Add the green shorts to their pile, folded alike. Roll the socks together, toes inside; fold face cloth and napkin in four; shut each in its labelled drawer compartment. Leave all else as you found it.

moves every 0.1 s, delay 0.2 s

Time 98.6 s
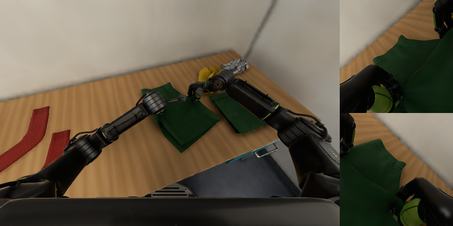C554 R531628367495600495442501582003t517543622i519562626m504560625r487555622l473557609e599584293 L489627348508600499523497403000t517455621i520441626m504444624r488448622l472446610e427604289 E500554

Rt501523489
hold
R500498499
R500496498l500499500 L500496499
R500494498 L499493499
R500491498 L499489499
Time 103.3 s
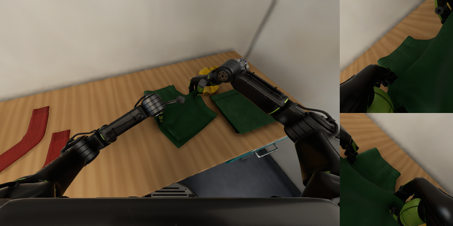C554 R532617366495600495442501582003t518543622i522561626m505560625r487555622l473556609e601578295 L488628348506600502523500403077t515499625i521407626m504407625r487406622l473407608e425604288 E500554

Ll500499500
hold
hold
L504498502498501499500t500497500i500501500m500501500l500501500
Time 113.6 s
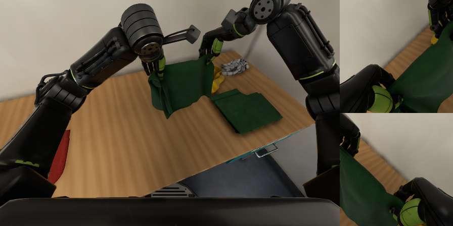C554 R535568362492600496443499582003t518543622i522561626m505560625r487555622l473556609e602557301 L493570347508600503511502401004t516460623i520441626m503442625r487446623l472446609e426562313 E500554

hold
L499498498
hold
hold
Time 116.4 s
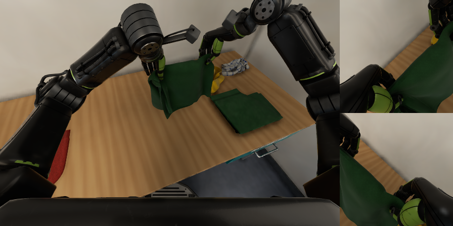C554 R535568362491600497443497582003t518543622i522561626m505560625r487555622l473556609e603558301 L493570347508600503511502401004t516460623i520441626m503442625r487446623l472446609e426562313 E500554

hold
hold
hold
hold
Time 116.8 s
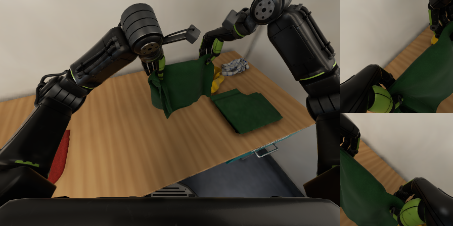C554 R535568362491600497443497582003t518543622i522561626m505560625r487555622l473556609e603558301 L493570347508600503511502401004t516460623i520441626m503442625r487446623l472446609e426562313 E500554

hold
hold
B500497500
B500491500
B499482500
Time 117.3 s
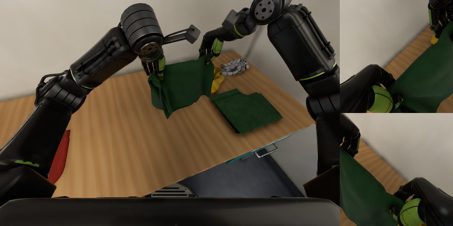C554 R535568362491600497443497582003t518543622i522561626m505560625r487555622l473556609e603558301 L493570347508600503511502401004t516460623i520441626m503442625r487446623l472446609e426562313 E500554

R503499499 B499473500
B499464500
B498457500
B498452500
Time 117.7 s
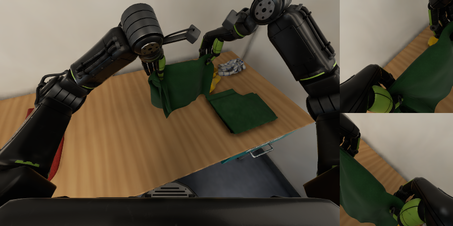C554 R535567362492600497443498582003t518543622i522561626m505560625r487555622l473556609e605558301 L493570347508600503511502401004t516460623i520441626m503442625r487446623l472446609e428562313 E500554

B498447501
B498443501
B498441500
B498441500
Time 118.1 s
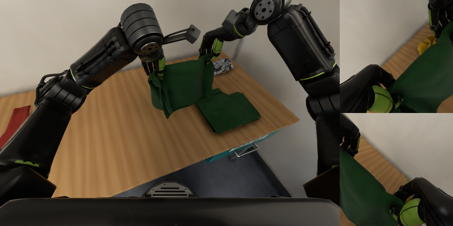C554 R535568362491600497443498582003t518543622i522561626m505560625r487555622l473556609e600558301 L493570347508600503511502401004t516460623i520441626m503442625r487446623l472446609e423562313 E500554

B498441501
B498443501
B498447500
B498452500
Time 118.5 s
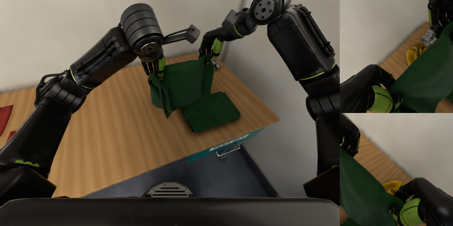C554 R535568362491600497443497582003t518543622i522561626m505560625r487555622l473556609e599558301 L492570347508600503511502401004t516460623i520441626m503442625r487446623l472446609e423562313 E500554

B498457500
B498464500
B499472500
B500481500
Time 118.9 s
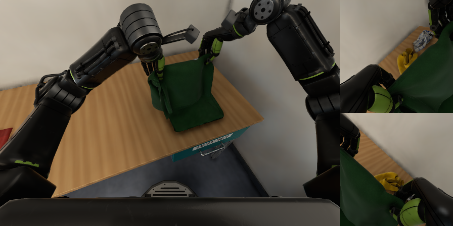C554 R534568362491600497443497582003t518543622i522561626m505560625r487555622l473556609e600558301 L492570347508600503511502401004t516460623i520441626m503442625r487446623l472446609e423562313 E500554

B500490500
hold
hold
hold
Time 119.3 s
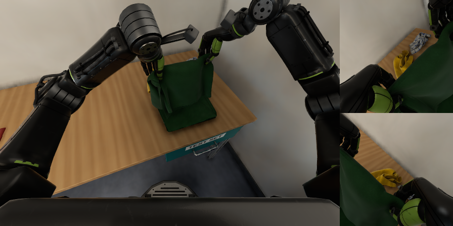C554 R534568363491600497443497582003t518543622i522561626m505560625r487555622l473556609e601558301 L492570347508600503511502401004t516460623i520441626m503442625r487446623l472446609e424562313 E500554

hold
hold
hold
hold
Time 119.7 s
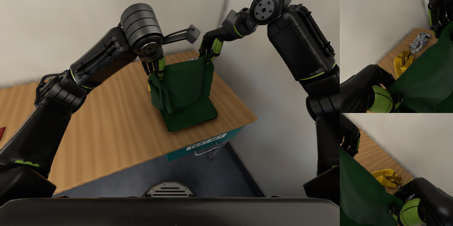C554 R535568362491600497443497582003t518543622i522561626m505560625r487555622l473556609e603558301 L493570347508600503511502401004t516460623i520441626m503442625r487446623l472446609e426562313 E500554

hold
hold
hold
hold
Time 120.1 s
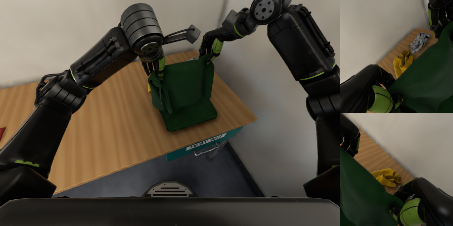C554 R535568362491600497443497582003t518543622i522561626m505560625r487555622l473556609e603558301 L493570347508600503511502401004t516460623i520441626m503442625r487446623l472446609e426562313 E500554

hold
hold
hold
hold
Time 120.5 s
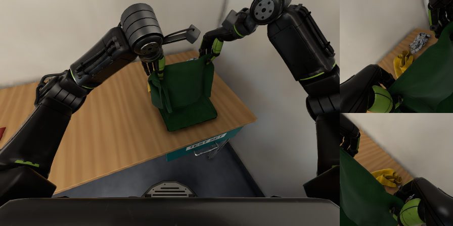C554 R535568362491600497443497582003t518543622i522561626m505560625r487555622l473556609e603558301 L493570347508600503511502401004t516460623i520441626m503442625r487446623l472446609e426562313 E500554

hold
hold
hold
hold
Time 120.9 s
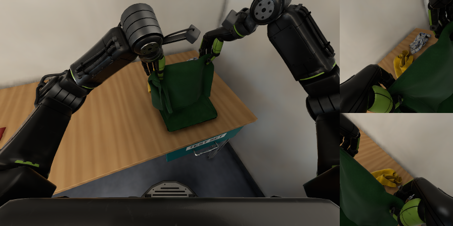C554 R535568362491600497443497582003t518543622i522561626m505560625r487555622l473556609e603558301 L493570347508600503511502401004t516460623i520441626m503442625r487446623l472446609e426562313 E500554

hold
hold
hold
hold
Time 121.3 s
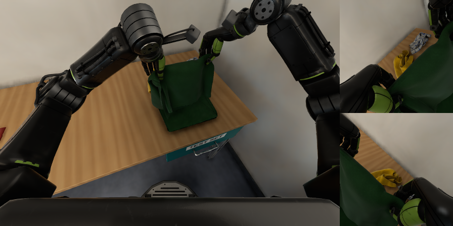C554 R535568362491600497443497582003t518543622i522561626m505560625r487555622l473556609e603558301 L493570347508600503511502401004t516460623i520441626m503442625r487446623l472446609e426562313 E500554

hold
hold
hold
hold
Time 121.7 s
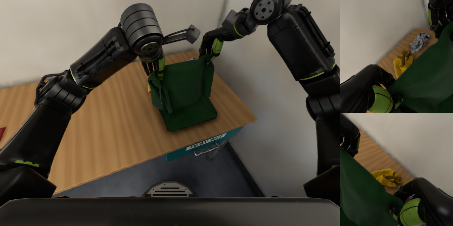C554 R535568362491600497443497582003t518543622i522561626m505560625r487555622l473556609e603558301 L493570347508600503511502401004t516460623i520441626m503442625r487446623l472446609e426562313 E500554

hold
hold
hold
hold
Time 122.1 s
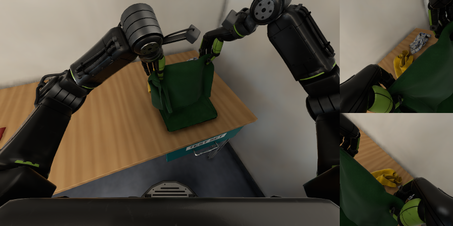C554 R535568362491600497443497582003t518543622i522561626m505560625r487555622l473556609e603558301 L493570347508600503511502401004t516460623i520441626m503442625r487446623l472446609e426562313 E500554

hold
hold
hold
hold
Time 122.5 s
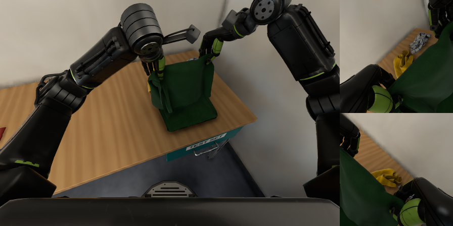C554 R535568362491600497443497582003t518543622i522561626m505560625r487555622l473556609e603558301 L493570347508600503511502401004t516460623i520441626m503442625r487446623l472446609e426562313 E500554

hold
hold
R499499503 L499499503501501500500
R499499509501500500500 L499499509501502501500e494493500
R498499514502499500500 L498499515501502501500e490487500
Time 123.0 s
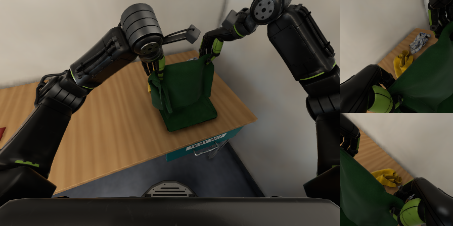C554 R535568362491600497443497582003t518543622i522561626m505560625r487555622l473556609e603558301 L493570347508600503511502401004t516460623i520441626m503442625r487446623l472446609e426562313 E500554

R498499518503499500500 L497499519502502501500e491484500
R498499520503499500500 L497499519502503502500e493486500
R498499520503499500500 L497499520502503502500e495489500
R497499519503499500500 L498499520503503501500
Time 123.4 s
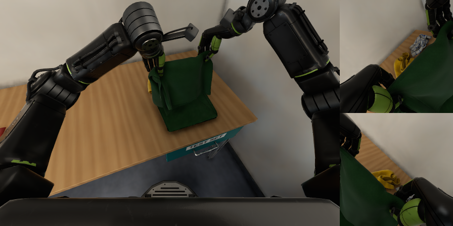C554 R535568369491600499442495582003t518543622i522561626m505560625r487555622l473556609e600557303 L492571353506600505508504400004t516460623i520441626m503442625r487446623l472446609e423557313 E500554

R498499519503499500500 L498499519503503501500
R498499520503499500500 L497498519502504502500
R498499520503499500500 L498499520502504502500
R498499520503499500500 L498499520503503501500
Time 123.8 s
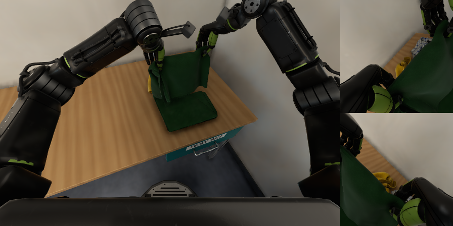C554 R534568377491600502441493581003t518543622i522561626m505560625r487555622l473556609e595557306 L492571362504600507503507400004t516460623i520441626m503442625r487446623l472446609e422554313 E500554

R498499519503499500500 L498499519503503501500t502474488
R498499519503499500500 L498499519503503502500
R498498519504499500500 L498499520503503502500
R498499519504499500500 L498499520502503501500
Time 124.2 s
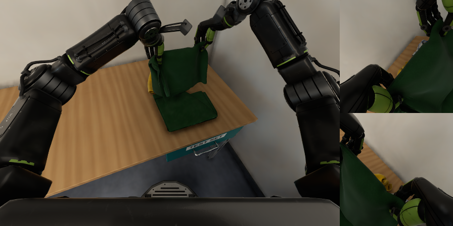C554 R533568387491599506440490579003t518543622i522561626m505560625r487555622l473556609e590555309 L491571371502599510498510401004t517460623i520440626m503442625r487446623l472446609e423554313 E500554

R498499519503499500500 L498499519502503501500t502474487m501509496
R497499520503499500500 L498499519503503502500
R497499519503499500500 L498499519503503502500
R498499517503499500500 L498499517502503501500
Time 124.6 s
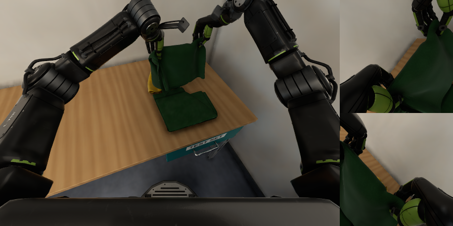C554 R532569397490599510438486577003t518543622i522561626m505560625r487555622l473556609e583553312 L490571382500599513492513401004t517459623i520440626m503441625r487446623l472446609e425553314 E500554

R499498514 L498498515502503501500
R499498510502499500500 L499498511502502501500
R499499506 L499498507502501501500
hold
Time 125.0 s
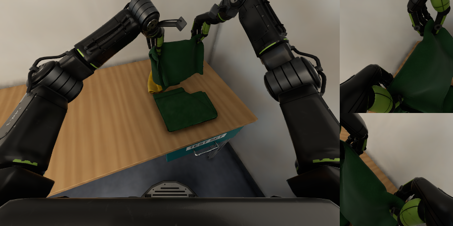C554 R532569406490599513437483576003t518543622i522562626m505560625r487555622l473556609e575549314 L489571390498599516487516402003t517459623i520440626m503441625r487446622l472446609e428552314 E500554

hold
hold
hold
hold
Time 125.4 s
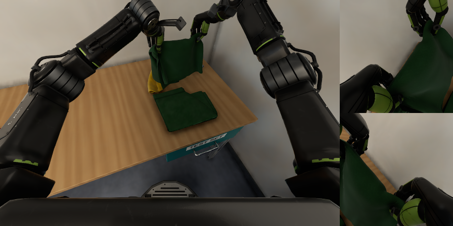C554 R531569408489598514436482575003t518543622i522562626m505560625r487555622l473556609e572548315 L489571393497598518486517402003t517459623i520440626m503441625r487446622l472446609e429552315 E500554

hold
hold
R499497497
hold
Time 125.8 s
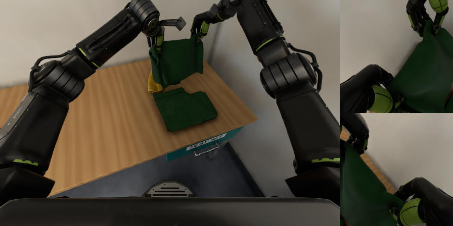C554 R531569408490598514436482575003t518543622i522562626m505560625r487555622l473556609e572548315 L489571393497598518486517402003t517459623i520440626m503441625r487446622l472446609e429552315 E500554

hold
R500498498
hold
hold
